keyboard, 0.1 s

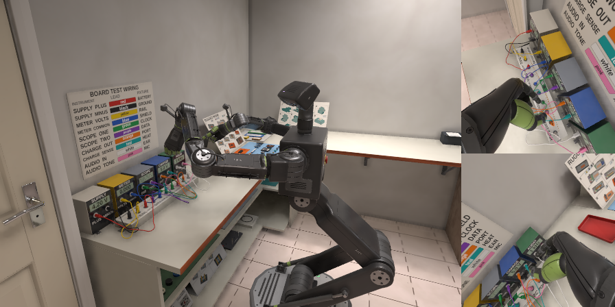R -157 413 1495, -84 39 -38, -28 29 91, 12, tips 15 28 125, 15 66 125, 6 43 74, -10 40 66, -21 40 59. L -288 414 1295, -19 72 67, 41 -56 72, 12, tips 15 -28 124, 15 -66 126, 6 -44 74, -10 -40 66, -22 -39 60. Base. Camera 665, -1 32 95, 100 2 0

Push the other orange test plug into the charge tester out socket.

R> d2 r2 L> d2 r4 s2
